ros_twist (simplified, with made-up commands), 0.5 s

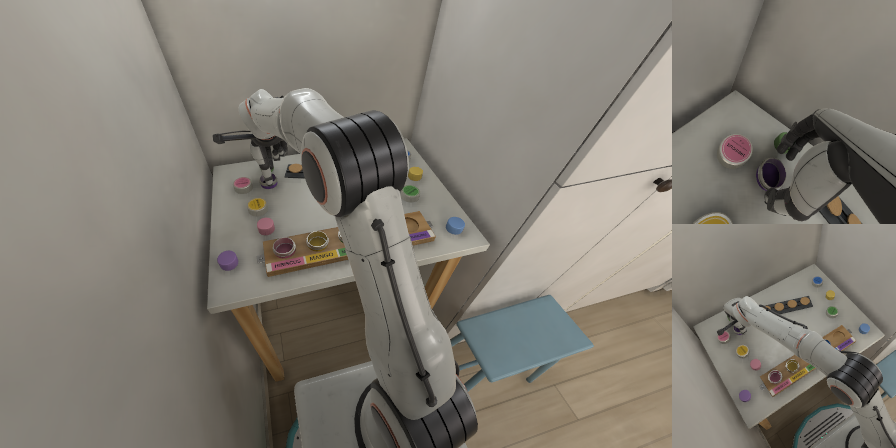R 786 164 49, -1 0 -100, 100 0 -1, 62, tips 21 25 177, 33 109 178, 9 108 178, -14 57 94, -30 55 84. Camera 18 137 622, 65 -17 -75, -25 -97 0

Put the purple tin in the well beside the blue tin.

twist: {linear: {x: -0.001, y: 0.002, z: -0.031}, angular: {x: 0.00, y: 0.00, z: 0.00}}
gripper: {position: 0.034}
thumb: {thumb_x: 0.002, thumb_y: 0.023, thumb_z: -0.004}
index: {index_x: 0.000, index_y: -0.010, index_z: -0.001}
middle: {middle_x: 0.000, middle_y: -0.011, middle_z: -0.002}
ring: {ring_x: 0.000, ring_y: 0.000, ring_z: -0.007}
little: {little_x: 0.001, little_y: 0.000, little_z: -0.008}
